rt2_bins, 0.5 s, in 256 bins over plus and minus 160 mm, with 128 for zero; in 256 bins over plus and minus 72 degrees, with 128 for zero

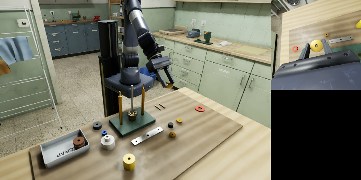R 508 -210 1031, 70 -11 -71, -16 -99 0, 43. Base. Camera 849 -804 1360, -59 65 -48, 73 68 1

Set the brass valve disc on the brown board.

0 133 134 39 128 127 130 173 128 128 128
